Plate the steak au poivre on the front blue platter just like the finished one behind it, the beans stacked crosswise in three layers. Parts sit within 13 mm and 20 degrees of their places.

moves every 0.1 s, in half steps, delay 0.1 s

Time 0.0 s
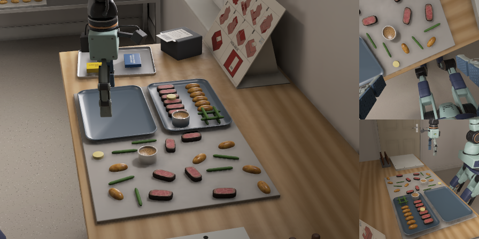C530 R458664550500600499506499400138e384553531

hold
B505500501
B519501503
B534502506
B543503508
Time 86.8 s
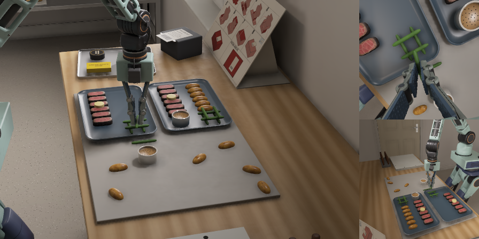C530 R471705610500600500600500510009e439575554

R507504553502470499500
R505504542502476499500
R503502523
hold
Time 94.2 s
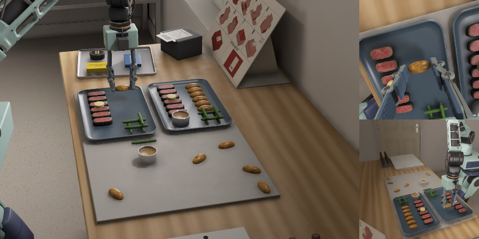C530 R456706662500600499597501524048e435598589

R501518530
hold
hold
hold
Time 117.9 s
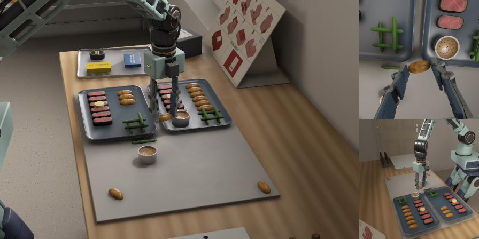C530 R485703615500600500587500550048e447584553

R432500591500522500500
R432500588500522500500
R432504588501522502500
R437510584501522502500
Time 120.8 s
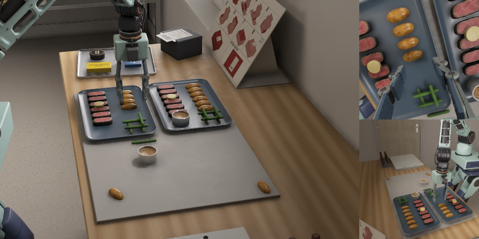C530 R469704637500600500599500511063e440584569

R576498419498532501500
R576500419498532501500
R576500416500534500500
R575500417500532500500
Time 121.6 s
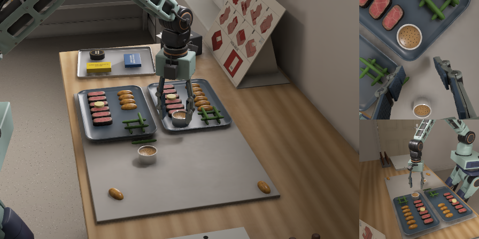C530 R504703599500600500592500460064e449584551

R575500417500532500500
R575500417499532498500
R574500420499532498500e525526464
R574500420499530498500
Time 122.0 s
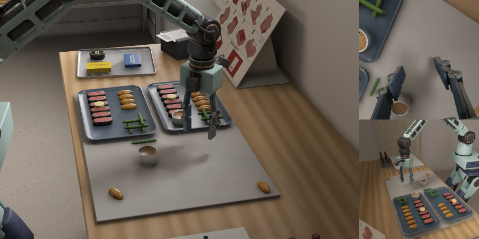C530 R518703583500600500581500442064e454589544

R576502416500532500500
R576500416500532500500
R574500420499530498500
R574502420499532498500
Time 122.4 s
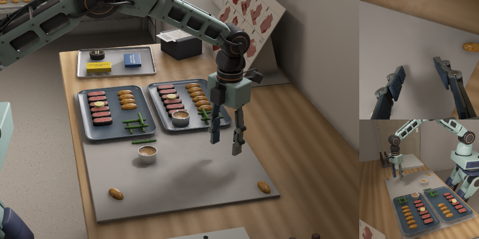C530 R536703563499600500563501422064e460598538

R578506418499532498500
R573514421499530498500
R555530441500526497500
R537540460500522497500
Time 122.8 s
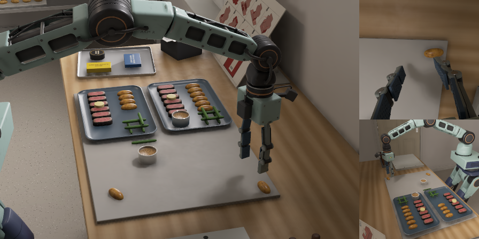C530 R551706547500600500544500410064e467614534

R519528482499512498500
hold
hold
hold
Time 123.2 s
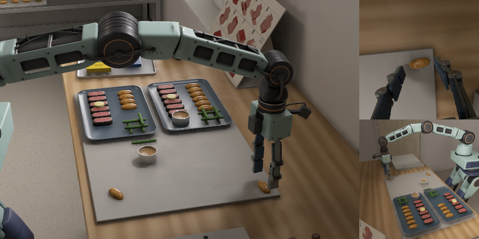C530 R553710544500600500539500408064e469619533

R499514498500502500500
R498526497
R499530498
R500522500
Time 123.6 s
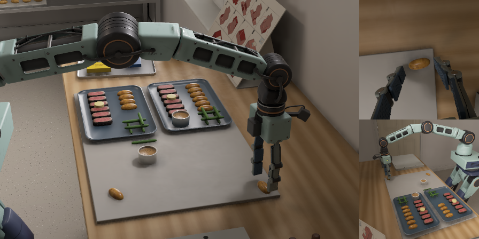C530 R553714544500600500538500407064e469621533

R500514500
R500508500
hold
hold
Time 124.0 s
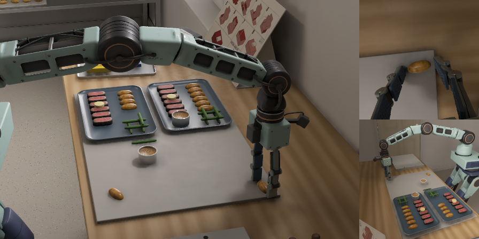C530 R553716544500600500538500407064e469622533

R500500500500500500484
hold
hold
hold
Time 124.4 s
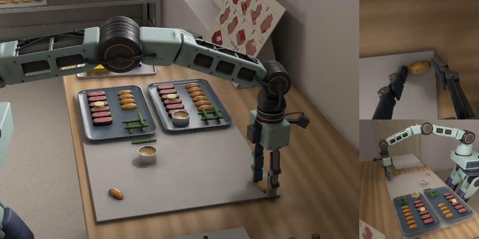C530 R553716544500600500538500407049e469622533

hold
hold
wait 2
R498478501500498500500
R494456505500492500500
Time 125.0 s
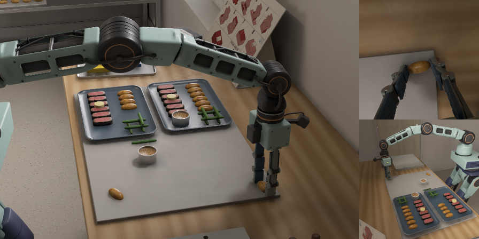C530 R553713544500600500539500408048e469621533

R479442522500484500500
R461444541500476500500
R442458562500470500500
R431478571500468500500
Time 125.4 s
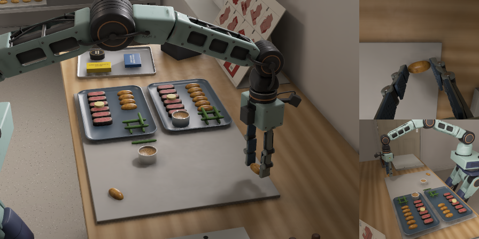C530 R543703555501600500556500417048e464605535

R426492574501468502500
R426498574501468502500
R427500576501468502500
R426500577498468501500
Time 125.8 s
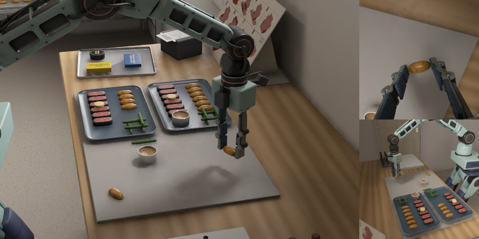C530 R529703569501600501572500431048e457592539

R429500575498470501500
R427500576501468502500
R425500576501468502500
R427500576501470502500
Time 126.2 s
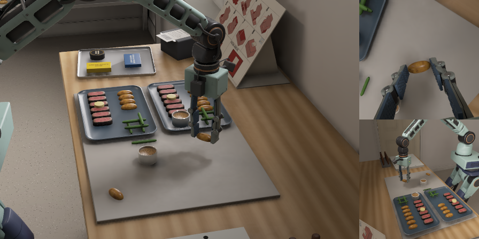C530 R513703585501600500587500450048e451585545

R426500577500468500500
R426500577500468500500
R425500576500468503500
R429500575500468503500e487494526
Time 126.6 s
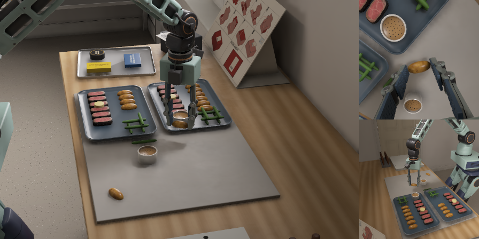C530 R495703604500600500597500475048e446582552

R426500577500468500500e487496528
R426498577500468500500e483496534
R424500578501468502500
R426500577501468502500
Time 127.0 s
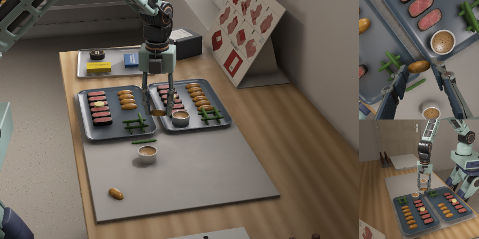C530 R481703619500600500600500496048e443581560

R425502576500468500500
R429504572500470500500
R441510560501474502500
R455514546501480502500
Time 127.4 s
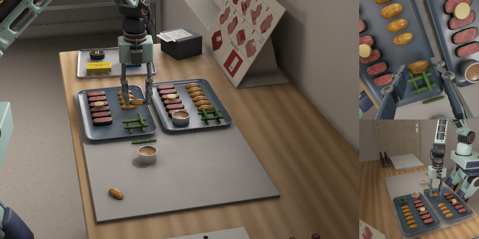C530 R466704634500600500598500518048e439583569

R477510523500490500500
R492502509
hold
hold
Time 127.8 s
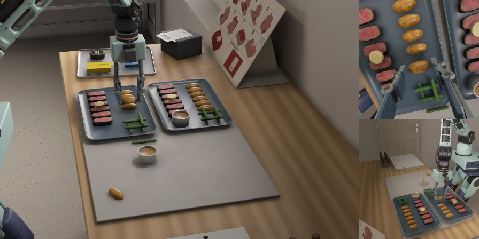C530 R463705637500600500597500523048e439584571

hold
R501520502500498500500
R501540502
R501544502
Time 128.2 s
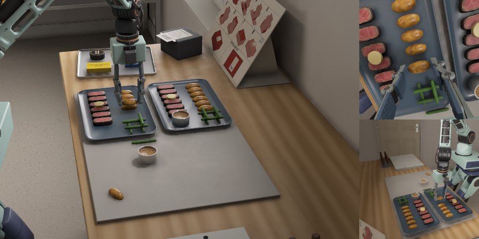C530 R464709637500600500597500524048e440586572

R501534502
R500522500
R502512499500500500508
hold
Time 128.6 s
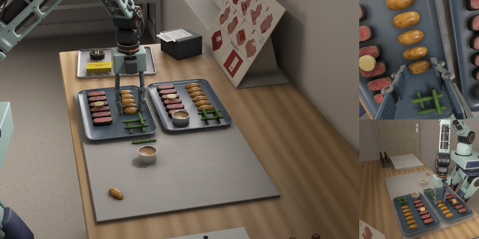C530 R464715638500600500597500524049e441589574

hold
R500500500
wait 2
R500476500
R501454494500502500500
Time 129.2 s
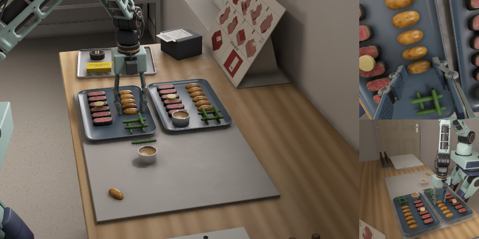C530 R464713638500600500597500524056e441588573

R500448464502510499500
R499462432501520502508
R498476404501528502500
R499490393500532500500
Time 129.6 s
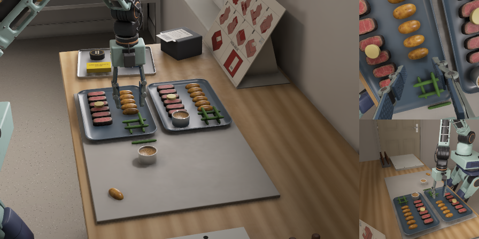C530 R464705627500600501599500513061e437577563

R498498389498532501500
R500500385498534501500
R500500388498534501500
R500500388498532501500
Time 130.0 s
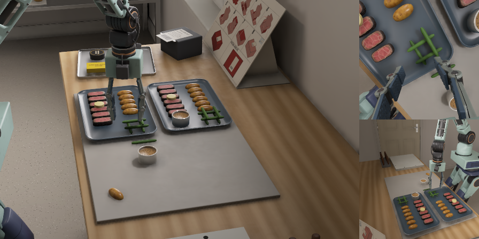C530 R463704603500600501599500489064e432568551

R499500386498532501500
R499500386498532501500
R499500386498532501500
R500500388498532501500
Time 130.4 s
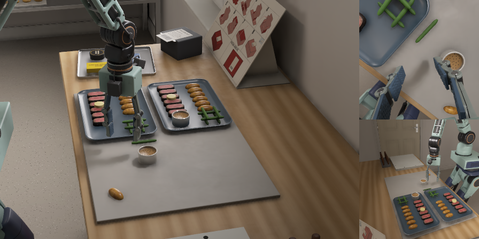C530 R463704578500600501594500465064e426563540

R500500388499532498500
R500500385499534498500
R500502388498532501500
R499510390498532501500
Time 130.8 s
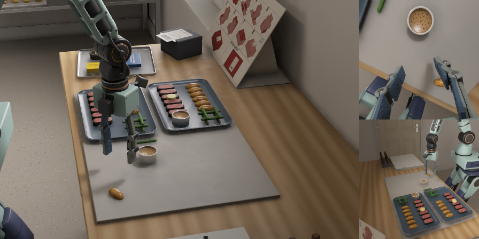C530 R462704553501600501582500443064e422560530

R500524413498528501500
R499532442497522500500
R501522469497512500500
hold
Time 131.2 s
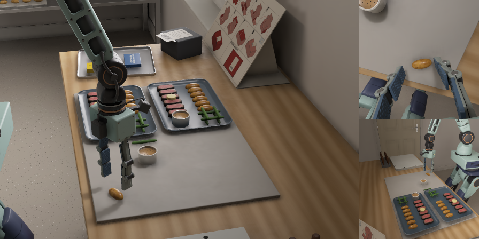C530 R462710537500600501570500428064e425561525

R500500500
hold
hold
hold
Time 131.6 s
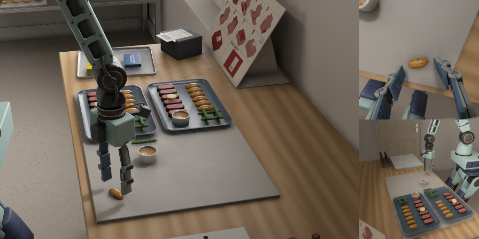C530 R462710537500600500569500428064e425561526

R497514500
R496528501
R497530502
R498522501
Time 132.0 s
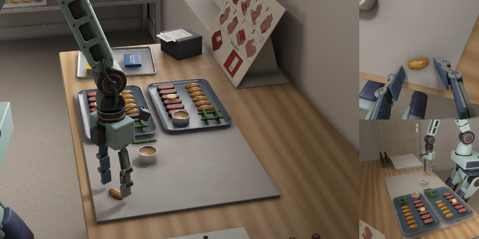C530 R462714537500600500569500428064e429564527

R499514498
R500510500
hold
hold
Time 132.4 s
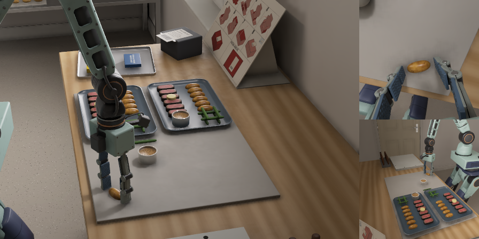C530 R461717537500600500569500428064e431565527

hold
R500500500500502500483
R500500500
R500500500500500500500
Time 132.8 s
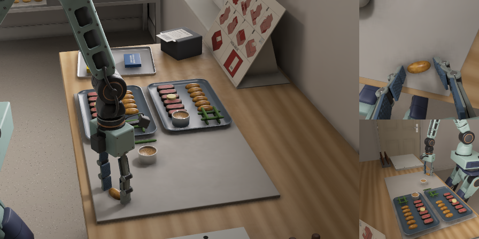C530 R461716537500600500569500427052e431565527

hold
hold
hold
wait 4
R500480503500498500500
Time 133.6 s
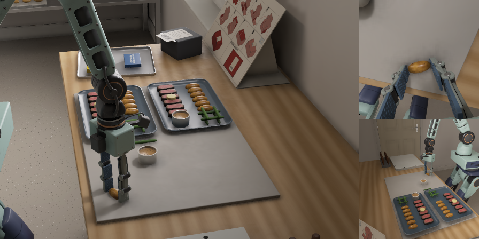C530 R461716537500600500569500428048e431565527

R501458507500492500500
R501448533500484500500
R502450563500476500500
R503466587500470500500
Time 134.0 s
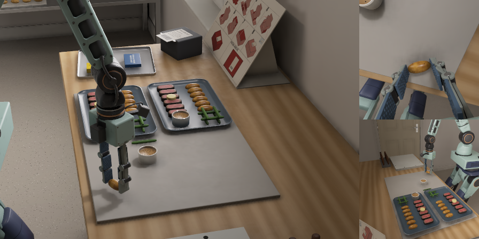C530 R462708541500600500575500434048e422560528

R503484597501468502500
R504496604501468502500
R504500604500468500500
R501502607500468500500
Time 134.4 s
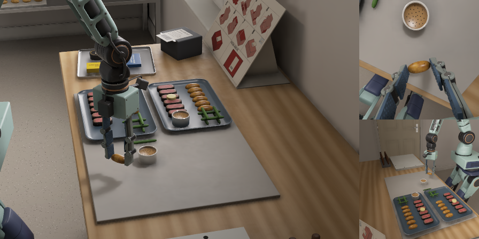C530 R462704562500600500588500453048e424561537

R503502603503468500500
R503500603503468500500e528522532
R503500603502468499500
R503500603502468499500
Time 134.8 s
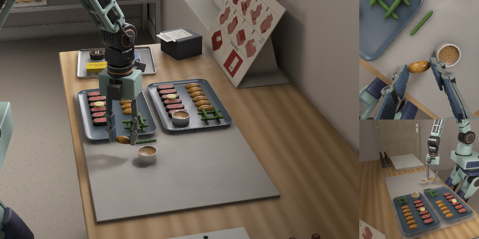C530 R463704585500600500597500476048e430566545

R501500604501468502500
R503502603501468502500
R504502604502468499500
R503502603502470499500
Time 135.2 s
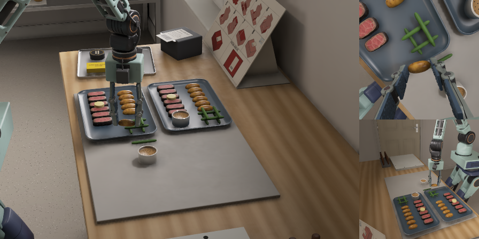C530 R464705608499600500600501500048e436573556

R502502598502470499500
R503504584502474499500
R503506564502480499500
R500504536502488499500
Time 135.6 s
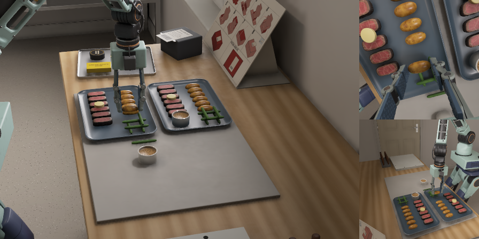C530 R465705627500600499598500521048e439581566

R500502510
hold
hold
R500500500
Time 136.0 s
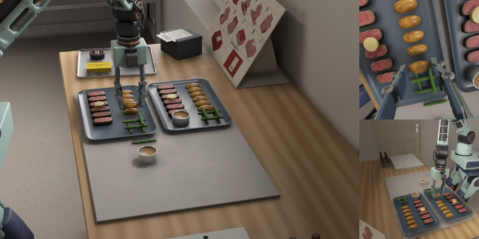C530 R465706630500600500597500524048e439582566

R500506500
R503524498
R505540496
R503540498
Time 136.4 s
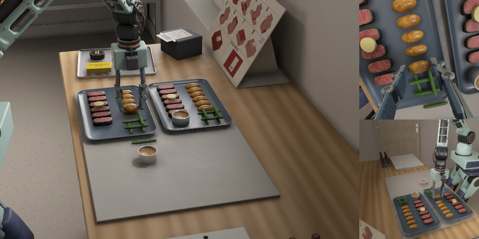C530 R465710630500600500597500524048e441584568

R500528500
R500516500
R500510500500500500509
hold
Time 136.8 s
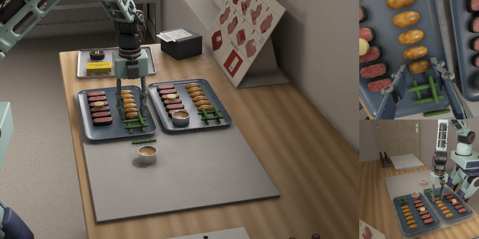C530 R465715630500600500597500524054e442586569

hold
R502500499
hold
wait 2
R500480500
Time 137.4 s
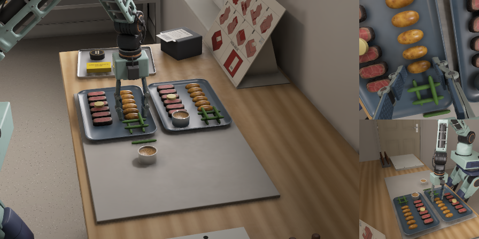C530 R465715630500600500597500524057e442586569

R500460497
R505450478
R511458453501498502509
R520474425501496502500
